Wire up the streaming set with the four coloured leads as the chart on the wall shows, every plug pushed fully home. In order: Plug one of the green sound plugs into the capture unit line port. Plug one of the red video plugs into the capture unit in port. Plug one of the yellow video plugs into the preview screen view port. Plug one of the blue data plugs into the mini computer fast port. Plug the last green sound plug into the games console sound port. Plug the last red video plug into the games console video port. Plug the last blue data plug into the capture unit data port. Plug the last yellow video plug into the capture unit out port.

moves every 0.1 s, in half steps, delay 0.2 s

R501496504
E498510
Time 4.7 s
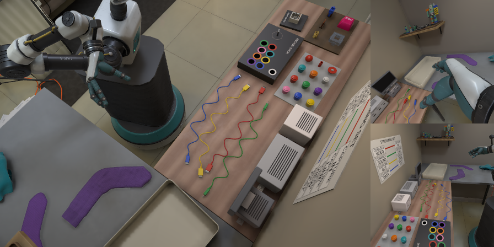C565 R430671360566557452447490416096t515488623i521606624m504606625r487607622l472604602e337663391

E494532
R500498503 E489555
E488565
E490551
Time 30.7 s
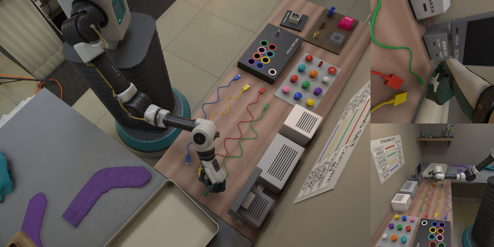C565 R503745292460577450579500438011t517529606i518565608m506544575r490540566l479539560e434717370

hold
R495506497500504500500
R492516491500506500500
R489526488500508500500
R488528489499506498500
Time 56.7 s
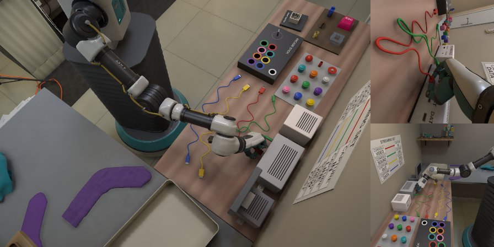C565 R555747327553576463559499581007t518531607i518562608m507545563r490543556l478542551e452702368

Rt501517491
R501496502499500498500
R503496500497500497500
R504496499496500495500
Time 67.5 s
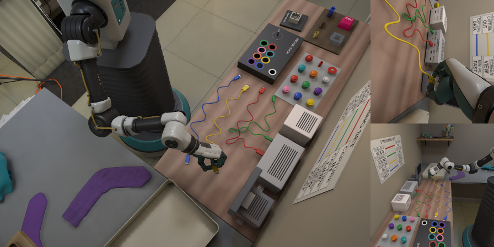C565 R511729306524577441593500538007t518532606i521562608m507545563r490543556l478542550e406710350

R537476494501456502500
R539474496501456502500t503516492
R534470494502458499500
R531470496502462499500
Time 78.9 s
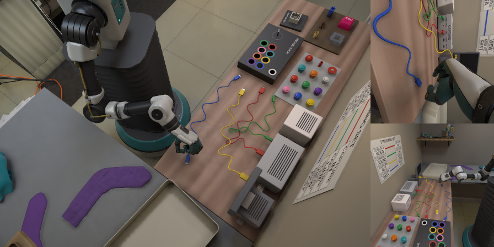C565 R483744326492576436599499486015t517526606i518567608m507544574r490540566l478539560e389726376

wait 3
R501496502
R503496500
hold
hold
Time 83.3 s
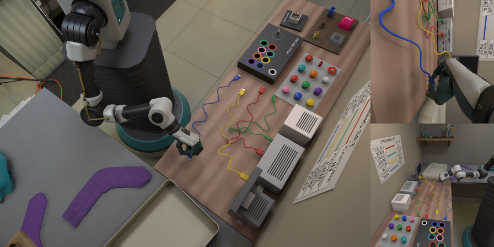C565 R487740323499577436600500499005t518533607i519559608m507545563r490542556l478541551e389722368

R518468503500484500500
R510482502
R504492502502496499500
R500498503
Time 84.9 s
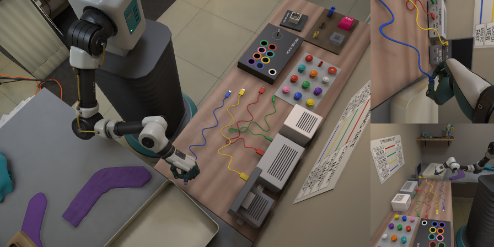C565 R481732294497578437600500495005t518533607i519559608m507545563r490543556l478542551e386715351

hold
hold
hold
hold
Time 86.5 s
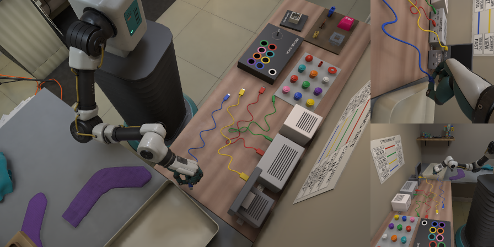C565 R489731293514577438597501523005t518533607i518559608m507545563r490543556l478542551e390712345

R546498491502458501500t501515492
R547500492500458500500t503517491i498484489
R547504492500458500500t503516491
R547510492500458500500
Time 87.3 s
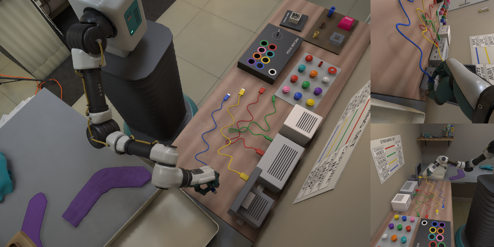C565 R509734289544578456570500571005t518532607i519559608m507545563r490543556l478542551e413709339

R517508500500482500500t500507496i501491494
R508502503i502491495
hold
R499498502
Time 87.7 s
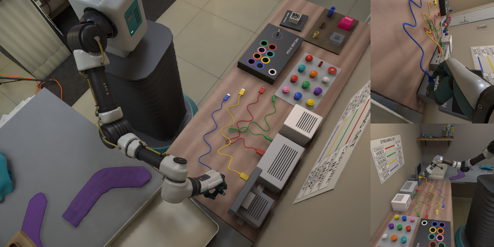C565 R514737288551578464558500581005t518532607i518559608m507545562r490543556l478542551e421707338

R499496502
hold
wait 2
R496494505
hold
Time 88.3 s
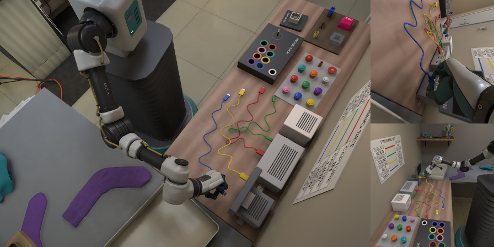C565 R514737288551578464558500581005t518532607i518559608m507545562r490543556l478542551e421707338

hold
hold
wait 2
R506510499
R512522494499498502500
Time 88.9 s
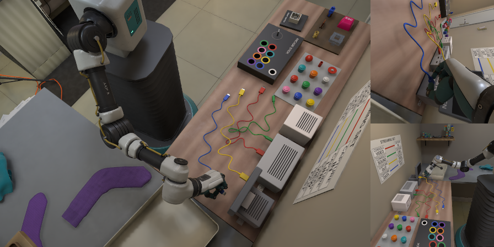C565 R514737288551578464558500581005t518532607i518559608m507545562r490543556l478542551e421707338

R519534487500498503500
R522534484499498504500
R522528486
R520516490499498502500t499509495i502489493m500500501
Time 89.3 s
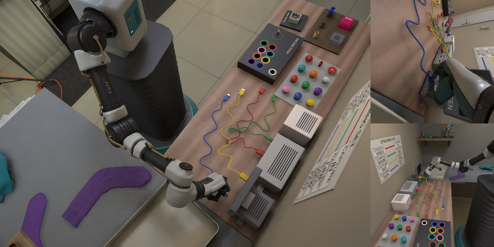C565 R517743286550579465557500582005t518532607i518559608m507545562r490543556l478542551e425706339

Rt499508496i502490494
Rt499507496i502491494
hold
hold
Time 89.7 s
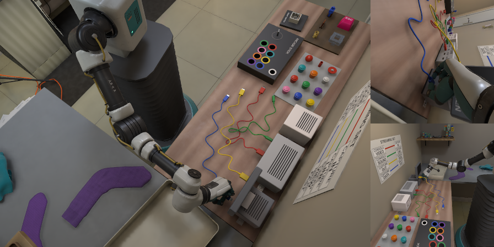C565 R520746284550579465556501583005t517532607i519559608m507545563r490543556l478542551e433704339

R499496502
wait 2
R502496501501500498500
R504494498502500497500
R508494496504500498500
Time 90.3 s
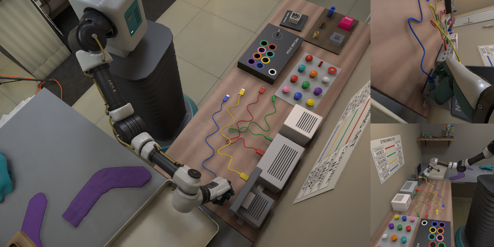C565 R520746284550579465556501583005t517533607i519559608m507545563r490543556l478542551e433704339

R508494496502500497500
R507498497
R504496498498500496500
R504496498496500495500
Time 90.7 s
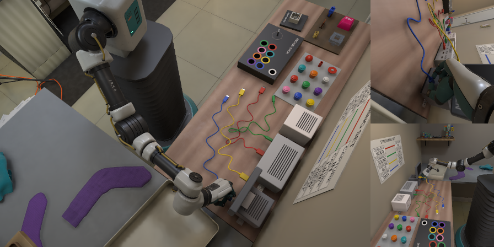C565 R522746282551579467557498582005t517533607i519559608m507545563r490543556l478542551e436702339

R504496498495500496500t501509496i502489494
R503496500497500498500t500510495i502488493
Rt500512494i502486492
Rt501514493i503485491
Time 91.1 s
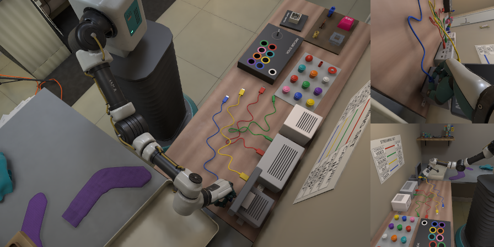C565 R522746282553577465556499583005t518533607i519559608m507545563r490543556l478542551e436702339

Rt501516492i502484490
Rt501516491i501483489
hold
hold
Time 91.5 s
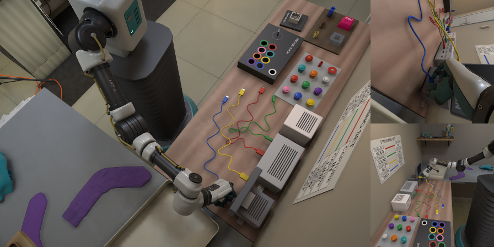C565 R522746282553577465556499583005t517532607i518559608m507545563r490543556l478542551e436702339

R503496500498500499500
R504496498498500496500
R505496496496500495500
R505496496496500495500
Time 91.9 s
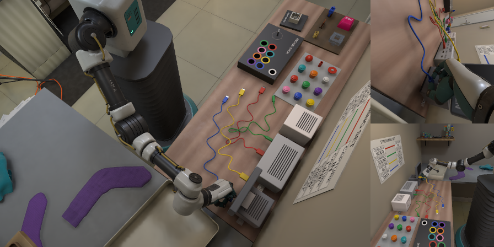C565 R522746282554576465556498583005t518533607i519559608m507545563r490543556l478542551e436702339

R508496496496500495500
R508494496496500495500
R509494494496500495500
R509494494495500496500
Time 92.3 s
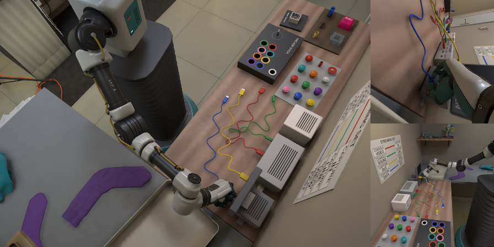C565 R523746281556574464556498583005t518533606i519559608m507545563r490543556l478542551e435702339

R509496494495500496500
R509496494496500495500
R509496494496500495500
R509496494496500495500
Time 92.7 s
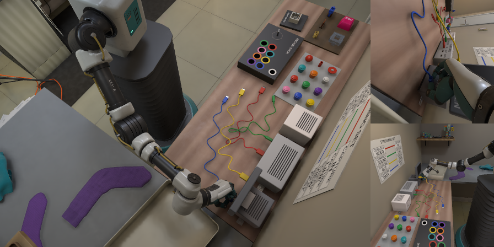C565 R524746281558572462556499583005t518533606i519559608m507545563r490543556l478542551e435702339

R508496496496500495500
R506496495496500495500
R509494494
R510494493495500496500
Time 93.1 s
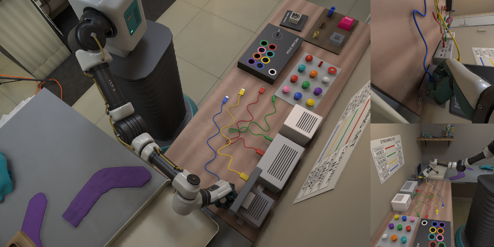C565 R524746280561569461555498583005t519533606i519559608m507545563r490543556l478542551e435702339

R511494491496500495500
R513494489495500494500
R513494489496500495500t500517491i502483490
R513494489495500496500
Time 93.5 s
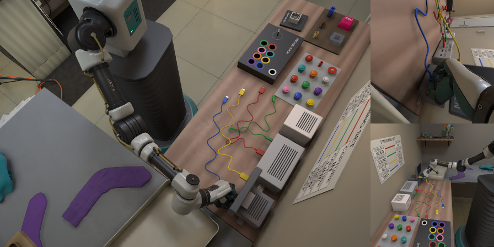C565 R525746280563567460555499584005t519533606i519560608m507545563r490543556l478542551e434702339

R513496489
R513496489497500498500
hold
hold
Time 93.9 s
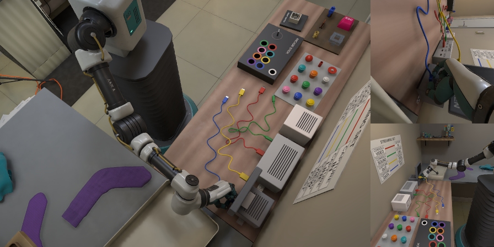C565 R525746280564566459555499584004t520533605i521560608m507545563r490543556l478542551e434702339

R508496496t499512495i500486493
R504496498t500504498i500495498
R500494503t501499500i501501500
R499494504t501496500i502503500
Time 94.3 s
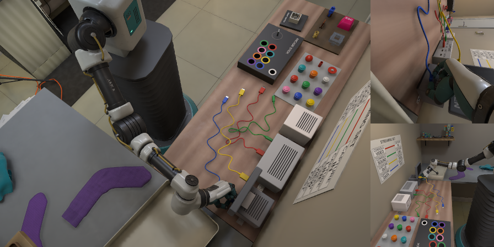C565 R525746280564565459554499584004t519533605i518560608m507545563r490543556l478542551e434703339

R498494506t500495501i501504500
R496494505
R493484507t499500500i500502500
R490472507t499501500i499501500m500499504r500499502l500499501
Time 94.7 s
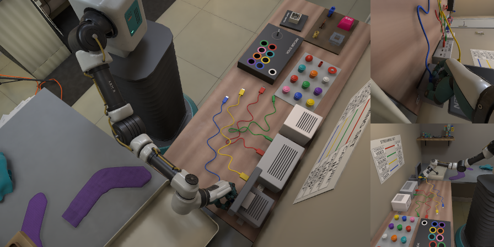C565 R525746280564565459555499584011t521529606i521564608m507545563r490543556l478542551e432704339

R489456509t498500500i498501500m500498507r500498506l500498505
R487450511m500498507r500499504l500499504
R490452510t498499500i498500500m499500506r500497504l500499503
R493460510m499501504r500498504l501498503
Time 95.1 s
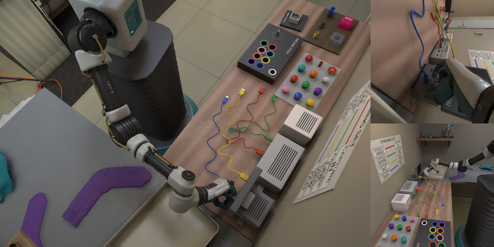C565 R523740281564565459555499584010t519529606i519565608m507543568r490542560l478540554e429705339

R495474506m500501503
Rl501499502
Rr500500502l500500501
Rm500500501l500501501
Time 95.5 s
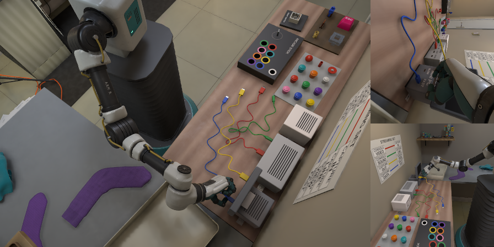C565 R522734282564565459554499584011t518528606i518565608m506544574r490539565l479538558e425705338

Rr500501501
R495494506500502500500r500501501l500501501
R485492514503504500500
R469488527506506502500
R452484539510508503500
R443482548516514504500
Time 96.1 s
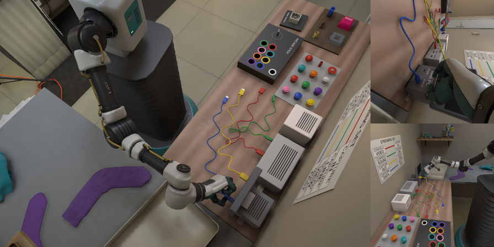C565 R520734283563565459556498583011t518528606i518565608m506544574r490540566l478539559e421706338

R440482553523520506500
R445486552527522507500
R453490548527524507500
R460494542525522506500
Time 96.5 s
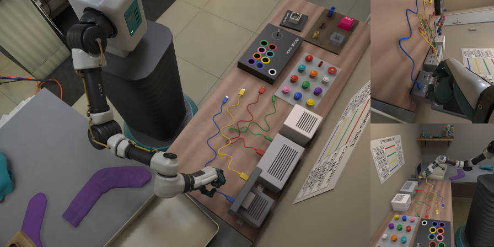C565 R509731292556572460565491576011t518528606i518565608m506544574r490540566l478539559e402707337

R462494539523520506500
R467496533518516506500
R474496526512512504500
R484498518509506501500
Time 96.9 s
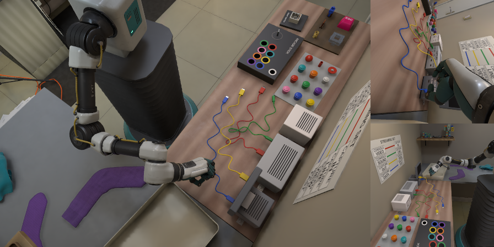C565 R501731300548581465575483564011t518528606i518565608m506544574r490540566l478539559e390703336

hold
hold
hold
hold
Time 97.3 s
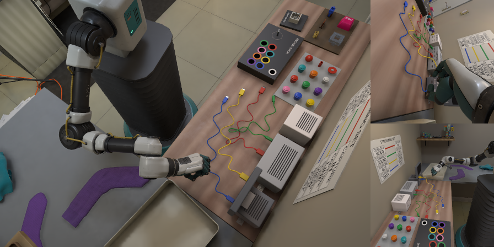C565 R498731303546583468578480560011t518528606i518565608m506544574r490540566l478539559e387701335

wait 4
B501503501
B503511505
B506522511
B510535518
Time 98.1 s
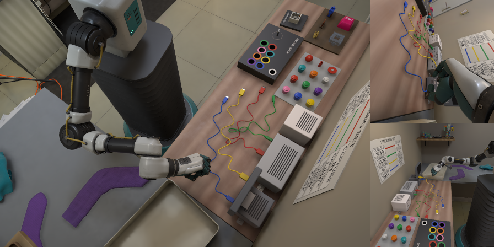C565 R499731303546583468578480560011t518528606i518565608m506544574r490540566l478539559e389701336

B513546523
B515554527
B516560529
B517564532
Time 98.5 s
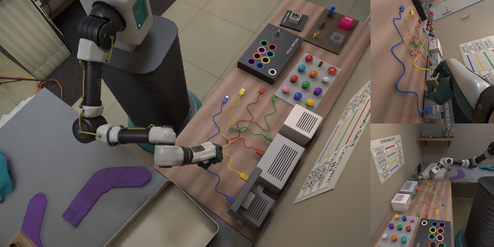C565 R513731317547583470575480563011t518528606i518565608m506544574r490540566l478539559e401701344

B518565532
B517563531
B516560530
B514554527
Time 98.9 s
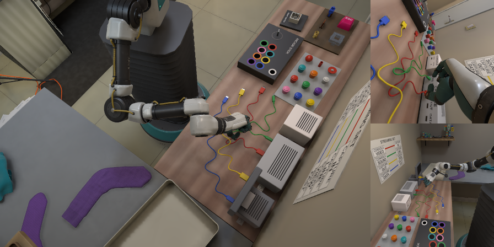C565 R546731350550583475568481570011t518528606i518565608m506544574r490540566l478539559e434701368

B513545523
B510534517
B507523512
B503511506
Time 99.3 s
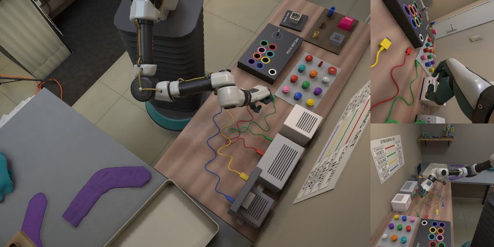C565 R567731376551583478563481575011t518528606i518565608m506544574r490540566l478539559e452700384

hold
hold
hold
R502496506
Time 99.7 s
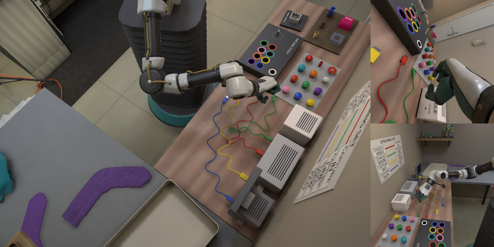C565 R570731381552583479562480576011t518528606i518565608m506544574r490540566l478539559e454700386

hold
hold
hold
hold
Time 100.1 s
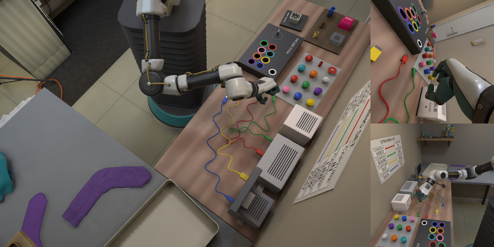C565 R570731381552583479562480576011t518528606i518565608m506544574r490540566l478539559e454701387

R500496503504504502500
R503496503507508505500
R507494505512514508500
R507496505516518510500
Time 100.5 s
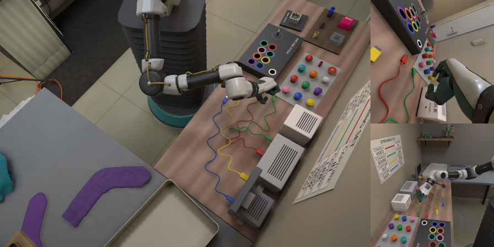C565 R570731381551583480562480576011t518528606i518565608m506544574r490540566l478539559e454701387

R507496505523522512500
R508496503525524513500
R508494503527526513500
R508494503526528515500
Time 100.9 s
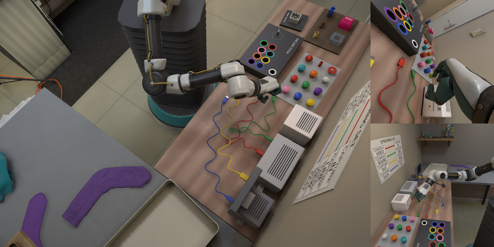C565 R571731382543589485573476564011t518528606i518565608m506544574r490540566l478539559e458704389

R508496503527528516500
R511496504527528516500
R511496504526526515500
R508494503526528515500
